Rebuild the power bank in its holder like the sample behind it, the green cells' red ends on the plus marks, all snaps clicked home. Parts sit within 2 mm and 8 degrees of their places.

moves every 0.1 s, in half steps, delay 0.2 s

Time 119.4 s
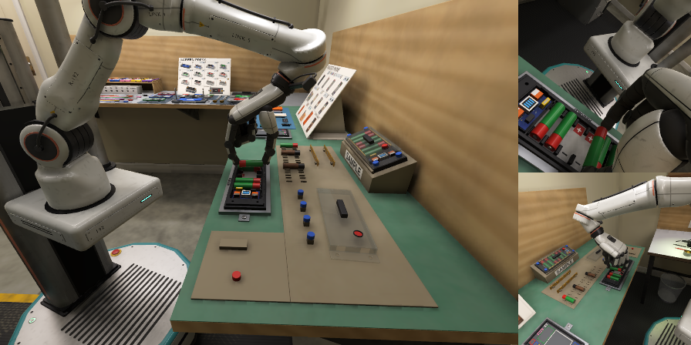C528 R495567396500600500400500498038t521526677i521606678m509564589r485561579l469559572e427484396

R502502499
hold
hold
hold
R500508500498500501500
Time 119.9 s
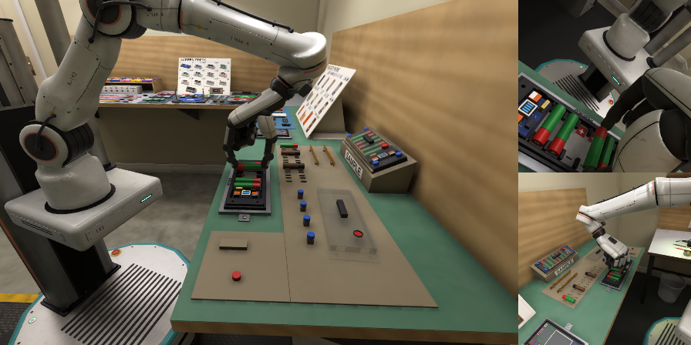C528 R494569395500600500400500503038t521526677i521606678m509564589r485561579l469559572e427484395

R498516501
R500520500
R500516497
R500510497
hold
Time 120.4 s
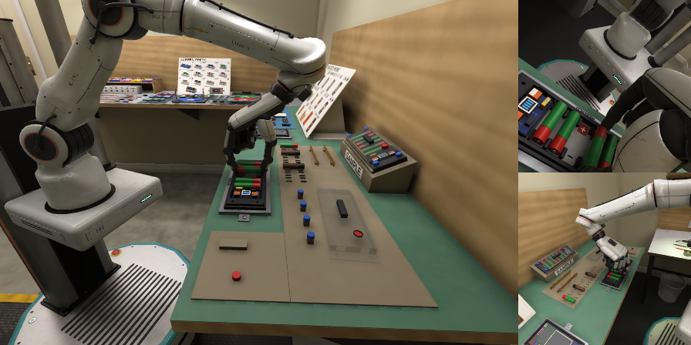C528 R494572396499600500400499503038t521526677i521606678m509564589r485561579l469559572e428484395

hold
R500504497500502500500t501508499i501492499
Rt499500500i500499500l500500501
Rt500499500i500501500l500500501
Rt500499500i500502500l501500500
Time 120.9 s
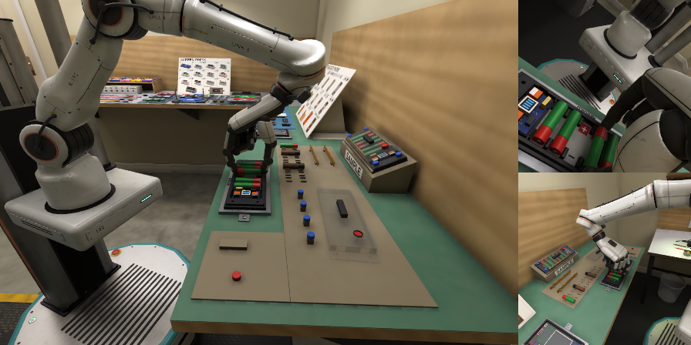C528 R494572396499600499400499504038t521525677i521606678m509564589r485561579l469559572e428484395

Rt500499500i500503500l501500500
Rt500498500i500503500
Rt500492500i500509500m500499506r501497504l501498503
Rt501489500i500509500m500499508r501496505l500498504
Rt501490500i500506500m500499508r500497509l501497508
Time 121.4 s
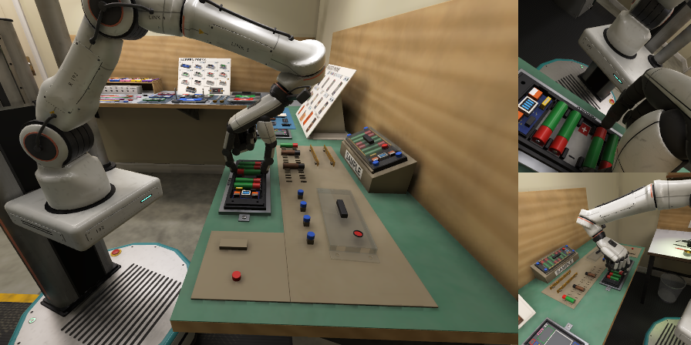C528 R494572396499600499400499504042t521523677i521610678m509564589r485561579l469559572e428484395

Rt500498500m500500509r500499507l501499505
R502494499t500502500m500499508l501500502
R502478499m500499506r500500503l501500502
R504472502500494500500t500502500r500500503
R508478506500484500500m500500501r500500503l500500502
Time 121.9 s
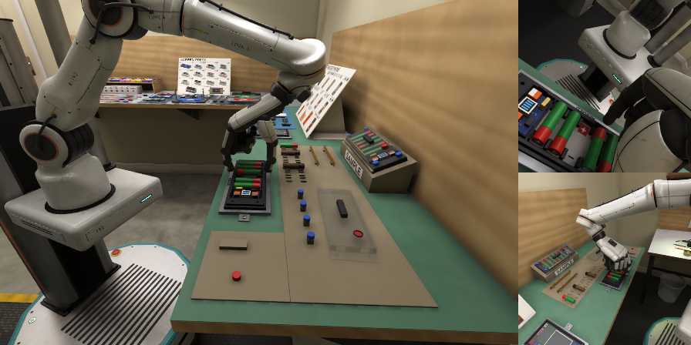C528 R494571396499600500400499504053t521515677i521617678m509562603r486557589l469557580e428484395

R513490515501472502500r500500503l500500503
R518498524501458502500
R521504532500448500500
R524502538499440498500l501499501
R525502539499438498500
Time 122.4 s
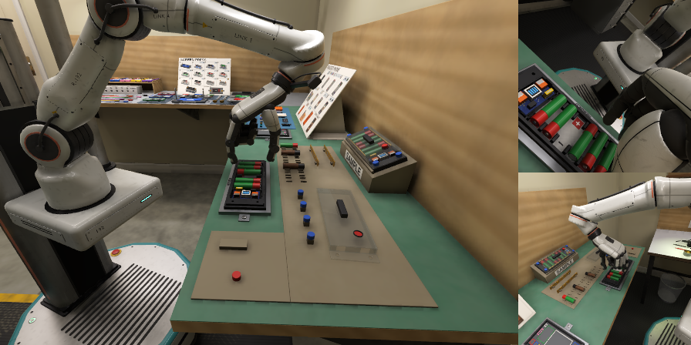C528 R497566401499600501404499473052t521516677i521617678m509562605r486557594l469556584e428485401

R526502541500436500500
R525504539500436500500
R525504539500436500500
R525502539499436498500
R526500541500436497500
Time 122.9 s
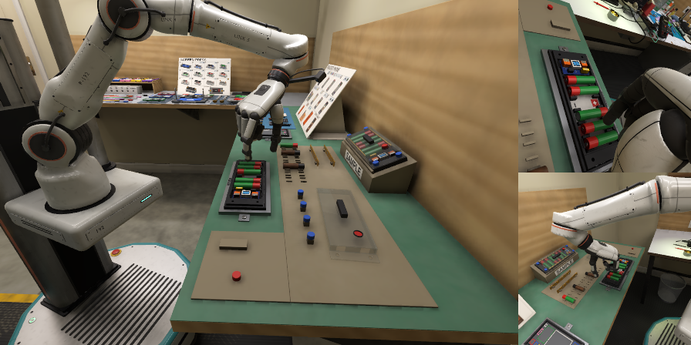C528 R503567411499600500431499427052t521516677i521617678m509562605r486557594l470555585e426485408

R525502539502436499500
R525502539502438499500
R525502539500438497500
R525502539502436496500
R525502539503436497500
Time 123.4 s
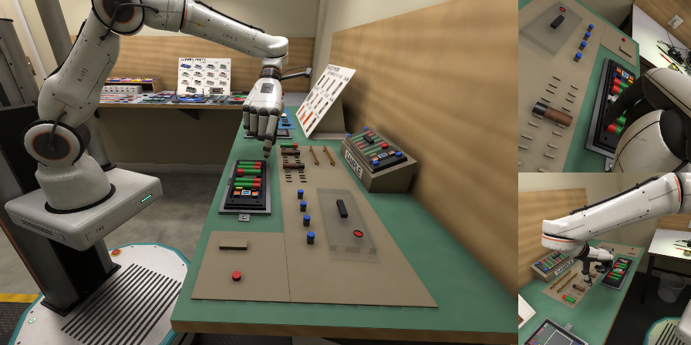C528 R510567423498600500484499401052t521516677i521617678m509562605r486557594l470555585e420481414

R525500539502436499500
R525502539502436499500
R524502538503438497500
R525502536503438497500
R526500538503436497500
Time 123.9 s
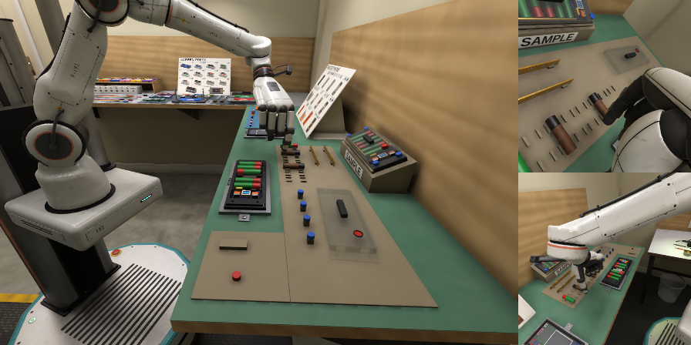C528 R517567435498600499549500413052t521516677i521617678m509562605r486557594l470555585e410476414

R525500539505436496500
R525502539505436496500
R525502536503438497500
R525502534503442497500
R522500529504448499500
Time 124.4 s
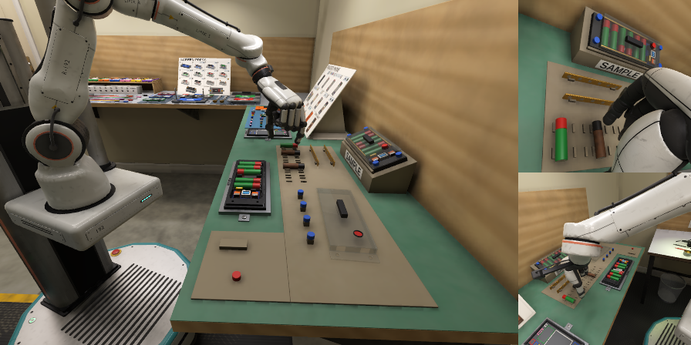C528 R523567445499600499587501451052t521516677i521617678m509562605r486557594l470555585e405473411

R518502524504458499500
R515506518504466499500
R512512511504474499500
R508512506504484499500
hold
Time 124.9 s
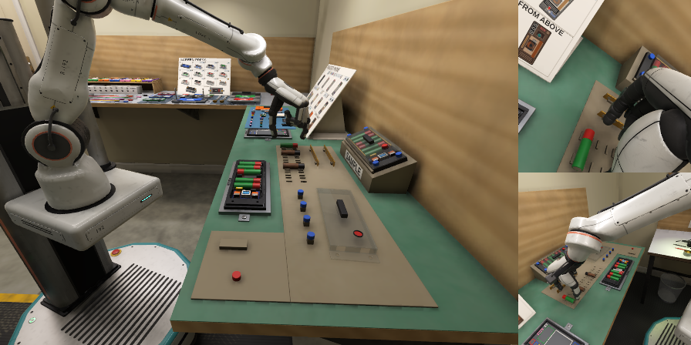C528 R528568454499600499600501494052t521516677i521617678m509562605r486557594l470555585e406473409

hold
hold
R502518496502502499500
R503532497503502497500
R503538497
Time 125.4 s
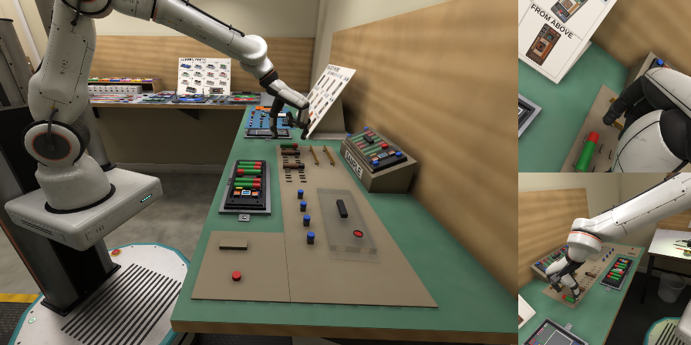C528 R528569454499600500600501497052t521516677i521617678m509562605r486557594l470555585e406473409

R502530496
R500518497
hold
hold
hold
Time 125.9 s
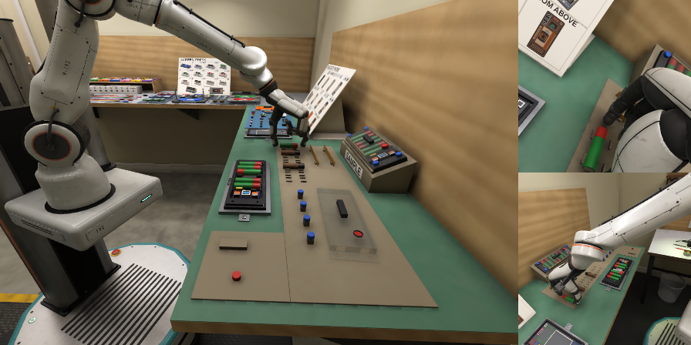C528 R528576454500600501600500496052t521516677i521617678m509562605r486557594l470555585e408474409

Rt500504500i500496500
hold
Rt500505500i500495500
Rt500504500i500495500
Rt500504500i500494500
Rt500504500i500494500
Rt500504500i500494500
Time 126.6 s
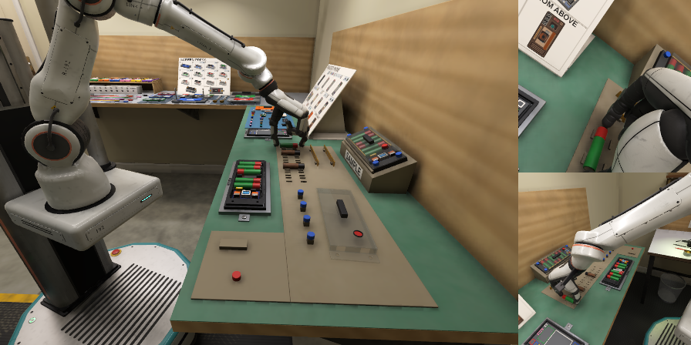C528 R528576454500600501600500496043t521522677i521610678m509562605r486557594l470555585e408474409

Rt500504500i500498500
Rt500505499i500494499r500500499l500500499
Rt501510498i501489498m500500496r500500496l500501497
Rt501515498i502483497l501500496
Rt501515498i502485497m500500495r500500496l501501496
R500488497t501516498i502484497m500500495r500500496l501501496
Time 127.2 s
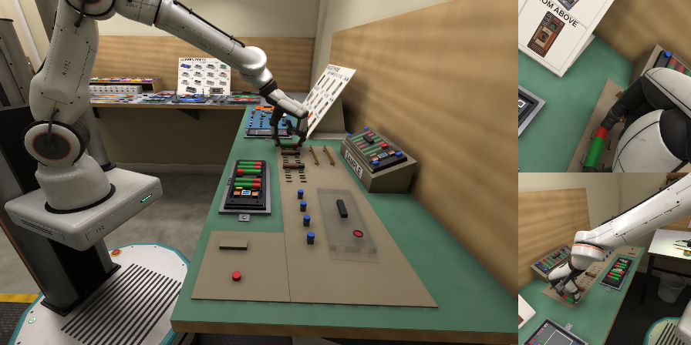C528 R528576454500600501600500496037t521525676i521605678m509562602r486557591l470556582e408474409

R500462497r500500496
R499450493500508500500m500500496r500501496l500501497
R494460484501520502500m500500496r500501496l500501497
R488478473501534502500
R484492462498548501500m500500496r499501496l500501497
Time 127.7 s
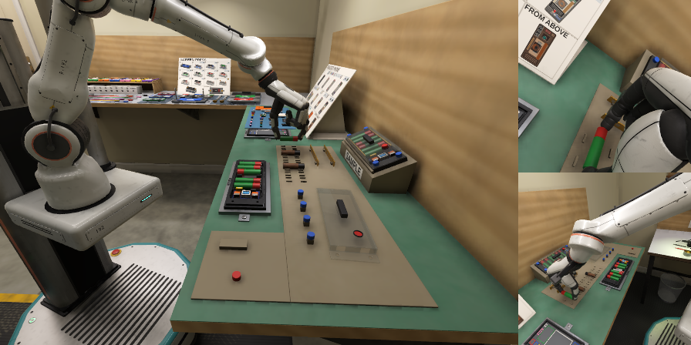C528 R528568453500600501600500492037t521525677i522605678m509562596r486557586l470557577e405472408

R480502457498556501500
R477504454498560501500m500501497r499501497l500501498
R477504451500564503500
R477504451500564503500m500502498r500502498l500501499
R477506454497562503500
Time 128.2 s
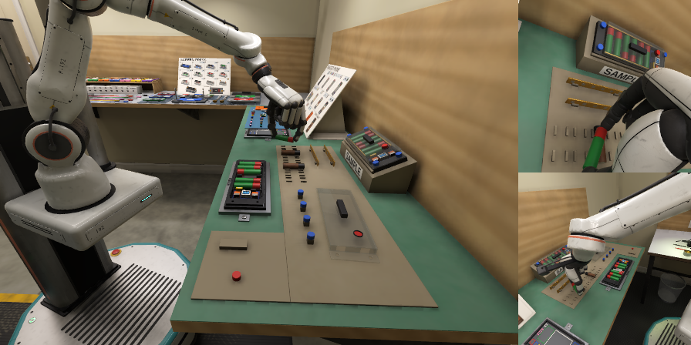C528 R522566442501600502581501441037t521525677i522605678m509563590r486558581l469559573e404472409

R477506454497564503500
R477504454498564504500
R476504450498564504500
R477506451498562504500
R476506452498562504500
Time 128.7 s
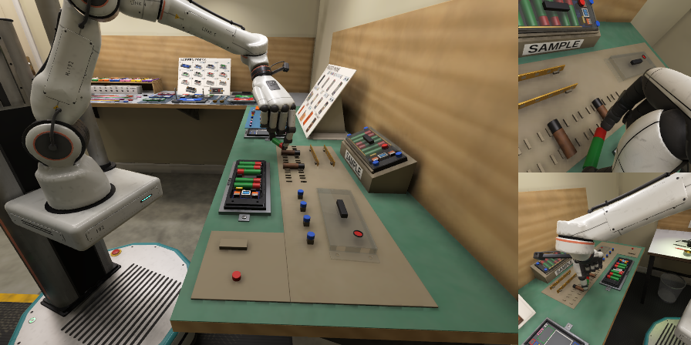C528 R515565429501600502534501406038t521525677i522605678m509564589r486560580l469560572e409475412

R476506452500564503500
R477504451500564503500
R477506451499564506500
R477506451499564506500
R477506451500564503500
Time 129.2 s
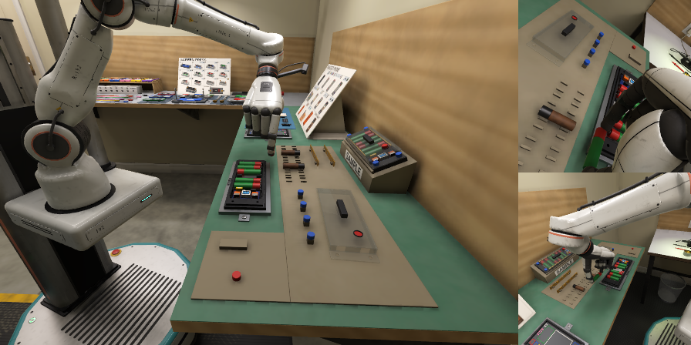C528 R509565417501600501476501403038t521525677i522605678m509564589r486560580l469560572e418479412

R476506450500564503500
R476504450500564503500
R477506451500564503500
R476506452500564503500
R476504450501564504500
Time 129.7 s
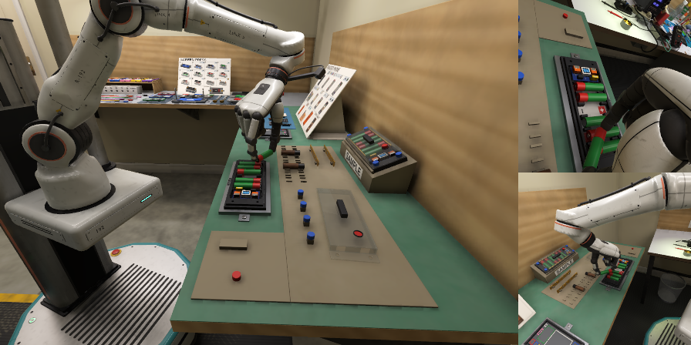C528 R503565406501600500429501429038t521525677i522605678m509564589r486560580l469560572e424482407

R477504451503560503500
R478506455501558502500
R479506460501552502500
R485506466501544502500
R488510473501534502500
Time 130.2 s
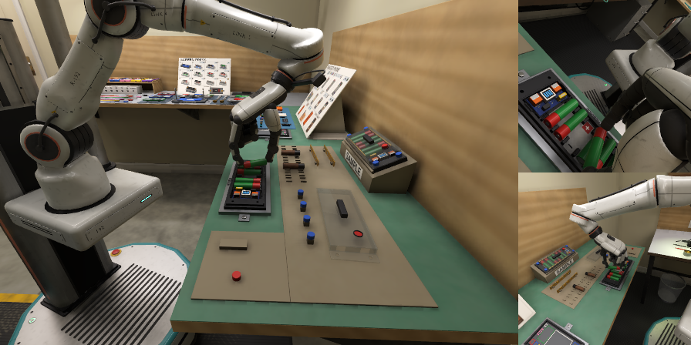C528 R496566393500600500401500484038t521525677i522605678m509564589r486560580l469560572e427484397

R490518479500526503500
R494518487501514502500
R499512493500506500500
hold
hold
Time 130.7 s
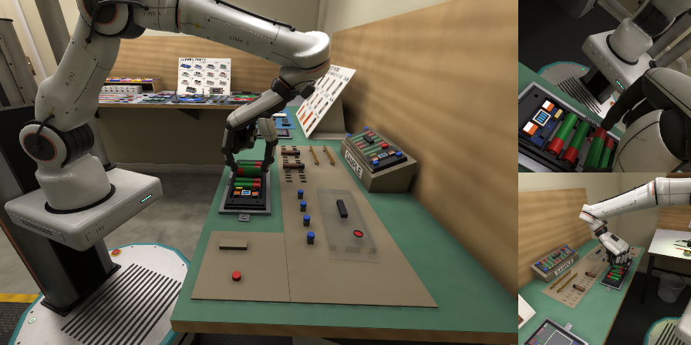C528 R494569389499600500400499504038t521525677i522605678m509564589r486560580l469560572e427484393

R499506498500502500500
R497508500500504500500
R499512498
R500514497
R500514497
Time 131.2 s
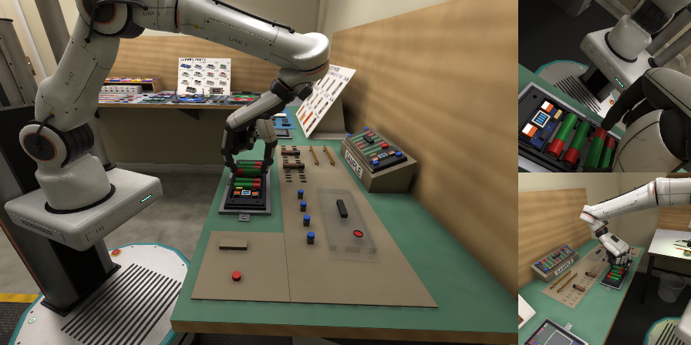C528 R493569389500600500400500506038t521525677i522605678m509564589r486560580l469560572e427484393

R500512497
hold
hold
R502502499
hold
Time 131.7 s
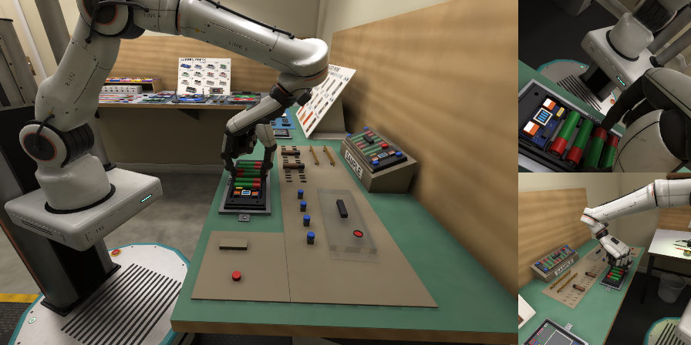C528 R493572389500600500400500506038t521525677i522605678m509564589r486560580l469560572e427484393

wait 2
Rt501508499i500492499
Rt499500500i500499500
Rt500499500i500501500
Rt500499500i501502500
Rt500498500i500502500
Rt500497500i500502500
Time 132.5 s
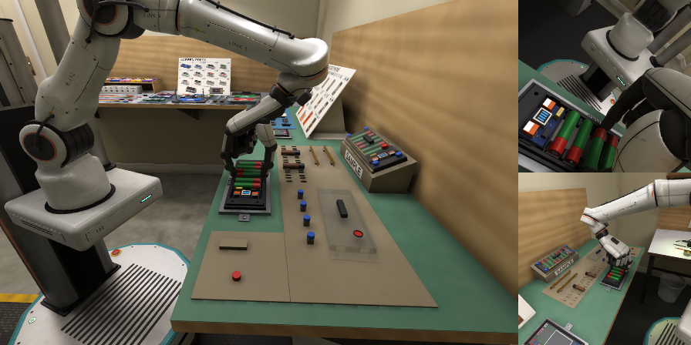C528 R493572389500600500400500506041t521523677i521606678m509564589r486560580l469560572e427484393

Rt500492500i500508500m500498506r500500504l501497503
Rt500494500i500509500m500497510r500498505l500498504
Rm500497511r500496507l501497508
Rm500500509r500498508l500499505
Rm500501506
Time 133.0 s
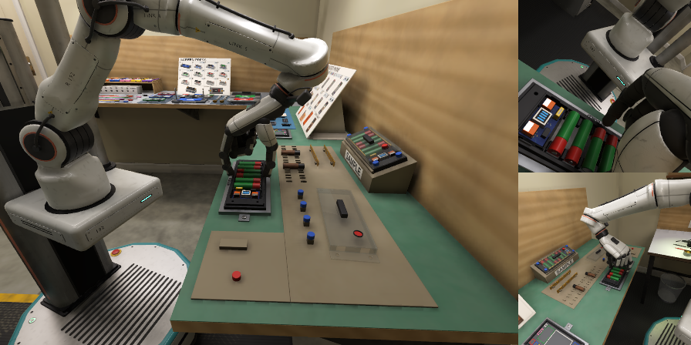C528 R493572389500600500400500506051t521516677i522616678m509561599r486558585l469557577e427484393

Rr500501505l501500502
R500498497m500500502r500500503l501500502
R500490497r500500503l501500502
R503484503t500501500l500500502
R503482513l500500502
